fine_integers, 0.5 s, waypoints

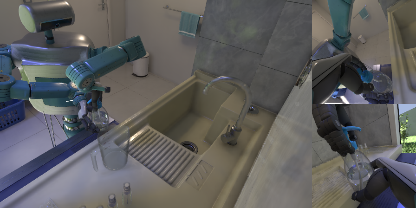R 413 257 60, 26 83 -49, 96 -28 4, 74, tips 15 6 124, 21 99 126, 4 91 125. L 415 250 169, 0 0 -100, 100 -7 0, 42, tips 15 -18 124, 21 -75 125, 4 -75 125. Camera 1112 383 687, -80 14 -59, 11 99 8
41277,25690,5971,-18361,-13994,-11000,7438,1494,557,12434,2071,9861,12633,355,9127,12547,41529,24986,16856,-22996,-21388,29,4195,1490,-1804,12438,2134,-7453,12536,397,-7545,12492

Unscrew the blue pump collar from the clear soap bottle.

41457,25476,6065,-18353,-14160,-11178,5962,1984,4647,11728,2071,7961,12933,394,7437,12343,41498,24973,16867,-23000,-21390,14,3001,1490,-2654,12438,2134,-6603,12536,397,-6745,12492
